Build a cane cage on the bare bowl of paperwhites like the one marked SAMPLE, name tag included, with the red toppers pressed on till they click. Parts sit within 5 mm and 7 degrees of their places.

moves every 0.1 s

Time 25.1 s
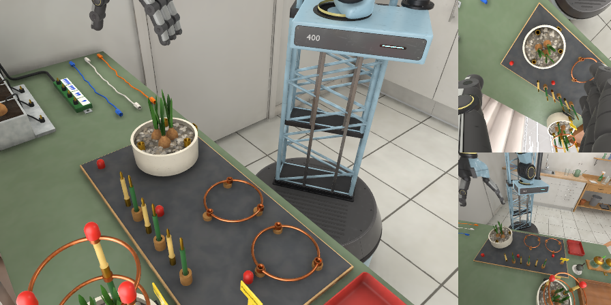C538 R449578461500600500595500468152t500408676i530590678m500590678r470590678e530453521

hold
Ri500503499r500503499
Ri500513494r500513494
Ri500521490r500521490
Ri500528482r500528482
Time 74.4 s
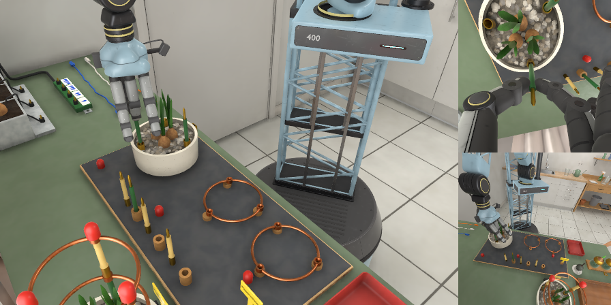C538 R445625447502600494535494407003t500482675i530607671m500508678r470602674e506471499

R500511500
R500515500
R500517500
R500517500
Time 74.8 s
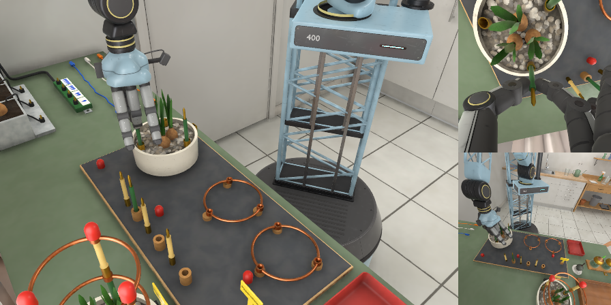C538 R445631447502600494535494407003t500482675i530607671m500508678r470602674e503474497

R501514500
R501509500
R500504500
hold
hold
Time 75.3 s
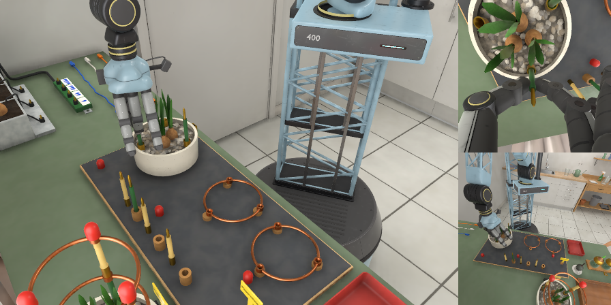C538 R445634447502600494535494407003t500482675i530607671m500509678r470602674e501476496

Rt500509497m500485493r500503498
R500500500t500499500i500501500m500499500r500501500
Rm500501500
Rt500499500
hold
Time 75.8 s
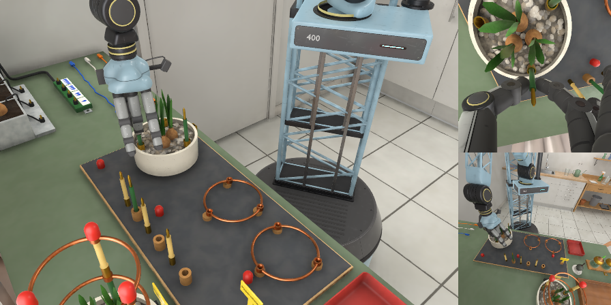C538 R445634447502600494535494407007t500480675i530607671m500511678r470602674e501476496

Rt500499500m500501500
Rt500495500i500503498m500506500r500505497
Rt500489500i500510493m500514499r500514491
Rt500488500i500513490m500515499r500516489
R501497500t500492500i500511491m500510500r500514490
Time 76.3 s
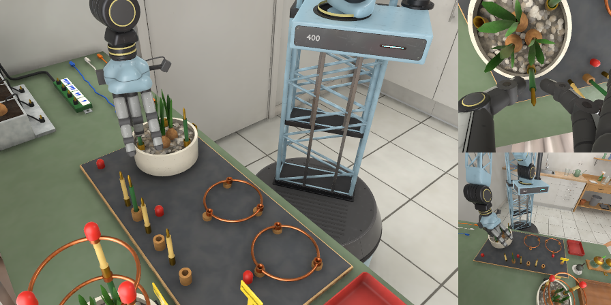C538 R445634447502600494535494407025t500472676i530615665m500521678r470612667e501476496

R501489500t500497500i500509493r500509493
R500479500t500501500i500506495r500506495
R500469500500503500500t500502500r500505496
R500463498500506500500t500503500r500504496
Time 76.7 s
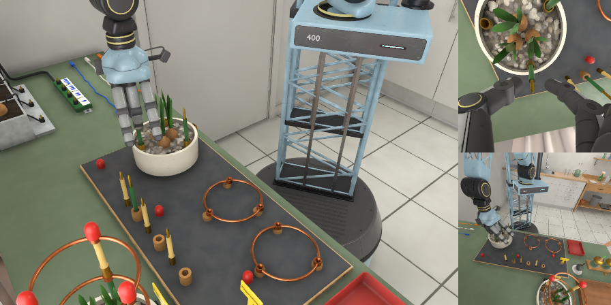C538 R445626447502600494534494406032t500470676i530624658m500526678r470622660e505472498

R500457492501510500500i500501499r500503497
R501459483501514499500r500503497
R503477466500517499500r500505496
R503498454500519500500
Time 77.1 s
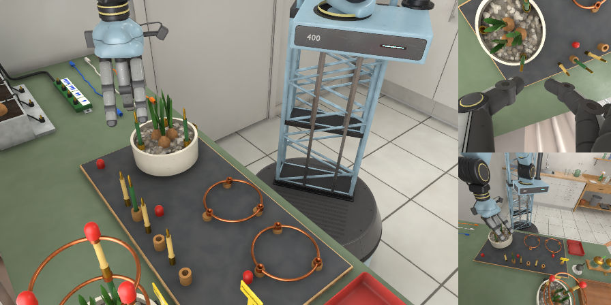C538 R445611440501600494515494401030t500472676i530625657m500526678r470622660e514466496

R503513448501519500500
R503517450501518500500r500501499
R504518455500516500500
R503517459500515500500
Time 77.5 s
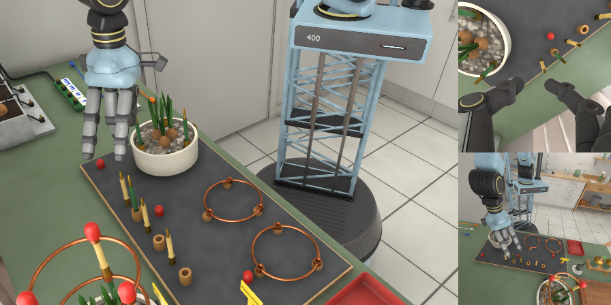C538 R447617419500600495488495401030t500472676i530625657m500526678r470625656e513474480

R503515464500513501500
R503515469500510501500
R502516476499508501500
R501517483499506500500
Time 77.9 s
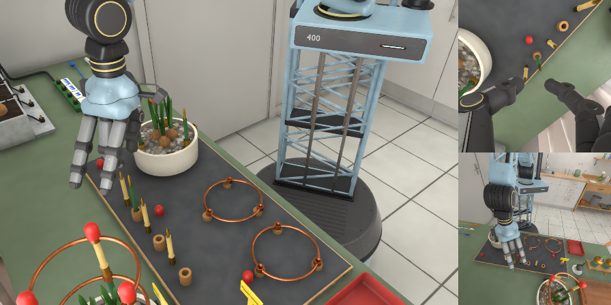C538 R448624406499600496472496404030t500472676i530625657m500526678r470625657e513480469

R500517490499504500500
R500514496500503500500
R500508500
R500502500
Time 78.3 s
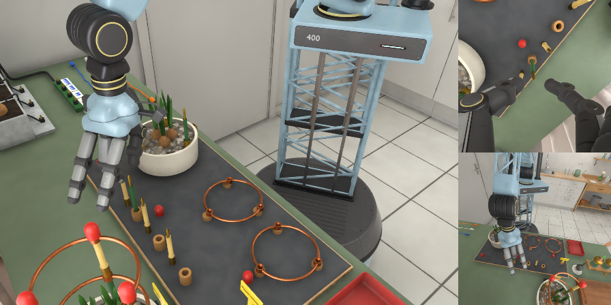C538 R448630403499600496467496406030t500472676i530625657m500526678r470625657e511484465

hold
hold
R501514501499500501500t500501500m500498500
R501528501t500504500m500495500
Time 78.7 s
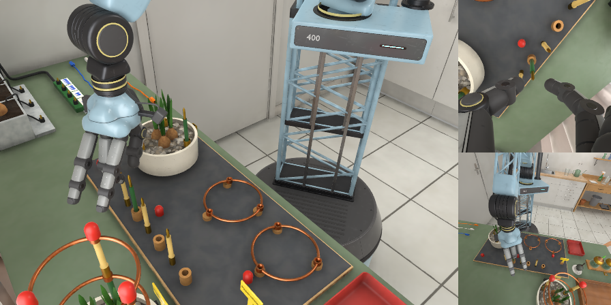C538 R448632403499600495468495406030t500472676i530625657m500525678r470625657e511485465

R500533501m500495500
R499528500t500504500m500495500
R500519501t500504500m500495500
R500512500t500504500m500495500
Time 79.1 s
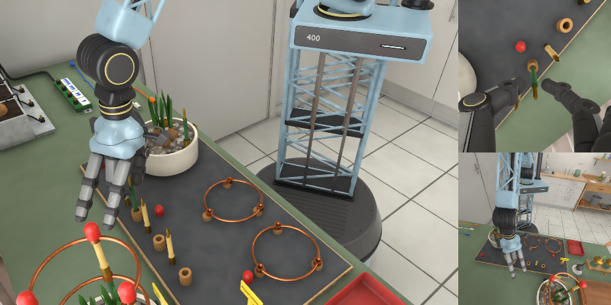C538 R448643403498600495467495406020t500476675i530625657m500520678r470625657e507491462

Rt500504500m500495500
Rt500504500m500495500
Rt500504501m500495500
Rt500504501m500495500
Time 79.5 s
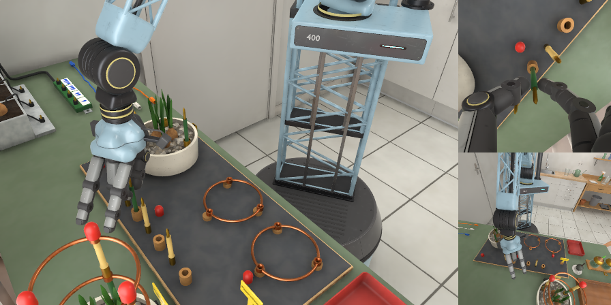C538 R448645403498600495468495406010t500481676i530625657m500514678r470625657e507492461

Rt500504500m500495500
Rt500501499m500498499
Rt500507497i500496503m500488495r500497503
R500494500t500514494i500493506m500478489r500493506
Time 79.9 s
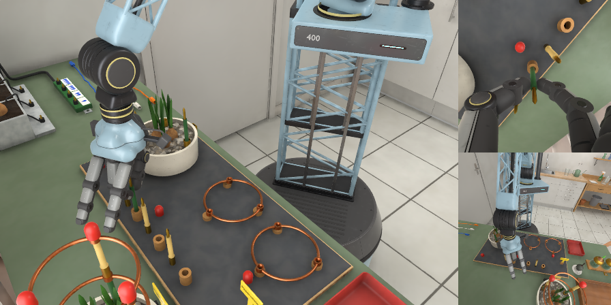C538 R448645403498600495468495406006t500482676i530624657m500512678r470625657e507492461

R500487500t500519492i500493506m500472485r500493506
R501477501500501500500t500518492i500492506r500492506
R500472502500503500500t500519492i500492506r500492506
R496467511500506500500i500492506m500473486r500492506
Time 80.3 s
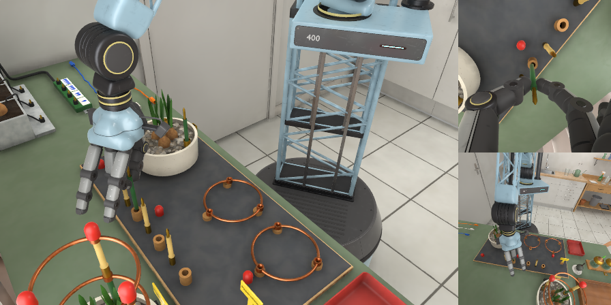C538 R448636404498600495466494406003t500484675i530615665m500511678r470615664e510487464

R493467522500509500500t500518492i500492505r500492505
R489469534500512500500i500492505m500472485r500492505
R486473542500514500500i500492505r500492505
R485474546500516499500i500492505r500492505
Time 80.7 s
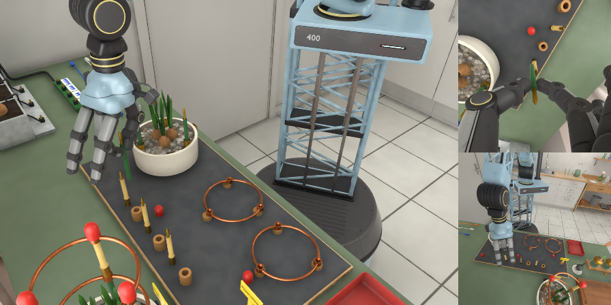C538 R444624417497600495451494413003t500484675i530606671m500511678r470606671e514477473

R485475546500516499500i500492504r500492504
R485475546501517500500
R486475546501518500500
R487475547500518499500i500496502r500496502
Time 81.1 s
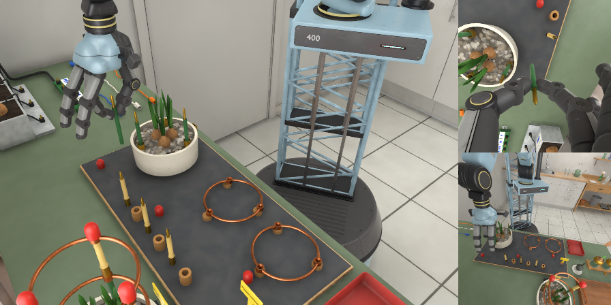C538 R437613436496600496431494428003t500484675i530598675m500511678r470598675e517470482

R490477549500518499500
R496482550500518500500
R505488549501518500500
R516497545501517500500
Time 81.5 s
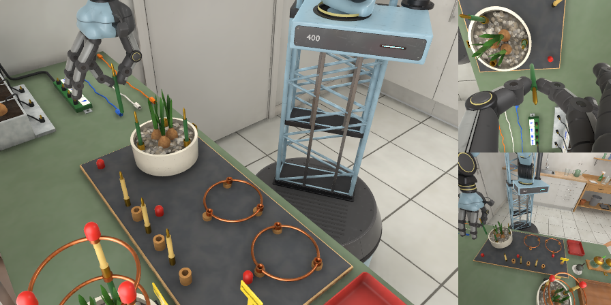C538 R435605457495600496414494449003t500484675i530595677m500511678r470595676e522463491

R525506539500515500500
R531513530500514500500
R532516522501512500500
R529518516501510499500
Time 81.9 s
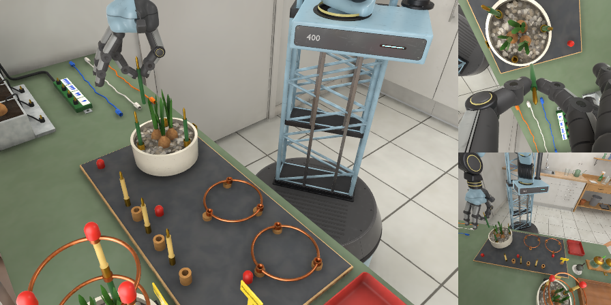C538 R447610471494600497405494469003t500484675i530594677m500511678r470595677e529458495

R524517513500508499500
R518518510500506500500
R513519507501505500500
R507518503501504500500
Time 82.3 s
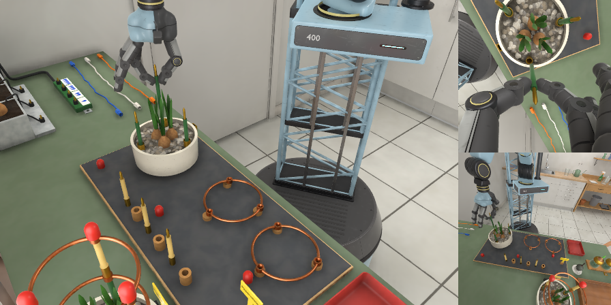C538 R455617475494600498403494478003t500484675i530594677m500511678r470595677e529458494

R502515501
R500508500500501500500
R500503500
hold
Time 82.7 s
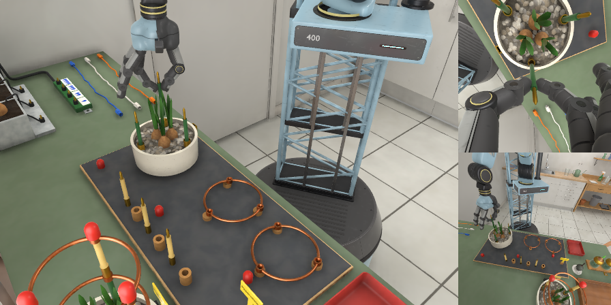C538 R456622476495600499402494481003t500484675i530594677m500511678r470595677e527460493

hold
R500505501498500500500
R500510502497500499500
R499511502497500499500
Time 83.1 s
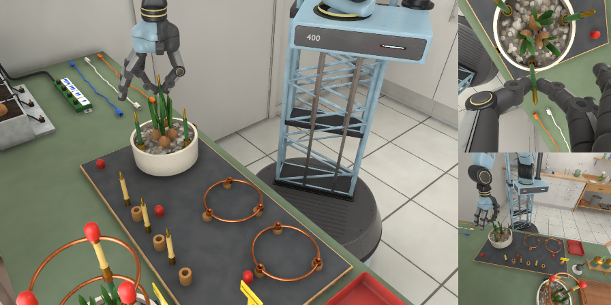C538 R456624476495600496402495481003t500484675i530594677m500511678r470595677e524461494

R499510500
R501512500
R501516500
R500518500
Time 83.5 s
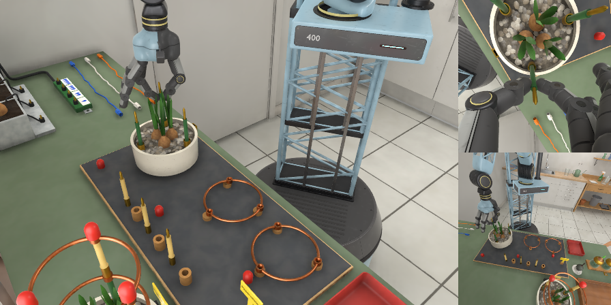C538 R455630476496600495402495481003t500484675i530594677m500511678r470595677e520463494

R500516500
R500511500
R500506500
R500503500
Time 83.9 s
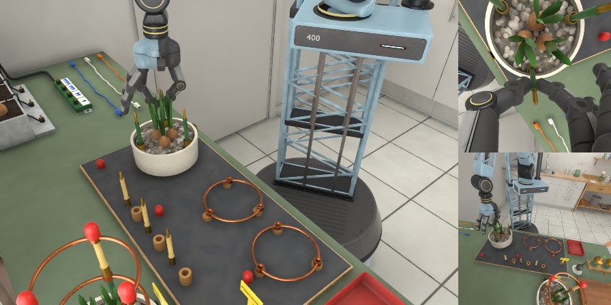C538 R455634476495600495402495481003t500484675i530594677m500511678r470595677e516466493

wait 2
R500501500t500509497m500485494
Rt500499500m500499500
Rm500501500
Rt500499500
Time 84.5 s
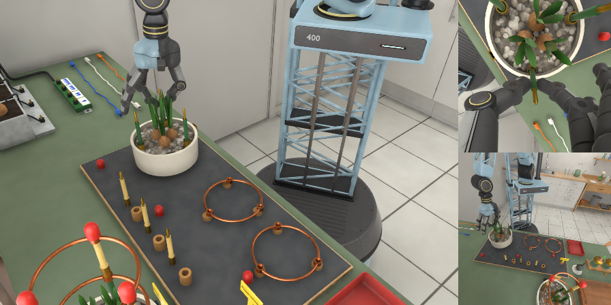C538 R455634476495600495402495481007t500482676i530594677m500513678r470595677e516466493

Rm500500499
Rt500499500m500500499
Rt500495500i500502499m500504500r500502499
Rt500490500i500516491m500511500r500515491
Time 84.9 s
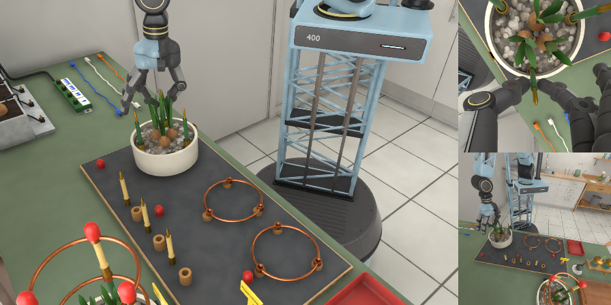C538 R455634476495600495402495481011t500480676i530595676m500515678r470596676e516466493

Rt500488500i500517491m500513500r500517491
R501497500t500499500i500517490m500503500r500517490
R501488500t500499500i500516489m500501500r500515489
R500479500t500498500i500513490m500502500r500512490
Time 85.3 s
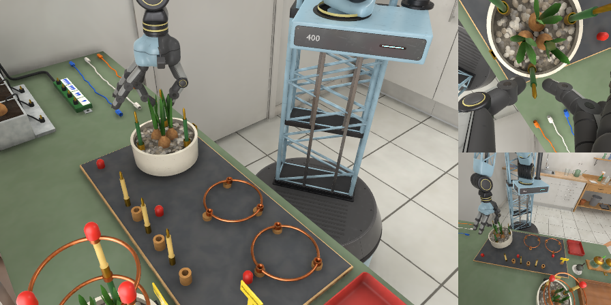C538 R455631476495600495402494481024t500475676i530617664m500522678r470616664e518465493

R500469500500501500500t500493500i500510492m500507500r500510492
R500463499500503500500t500489500m500510500
R502456495501506500500t500488500i500503497m500512500r500503498
R505455488501508500500t500487500m500512500r500501499
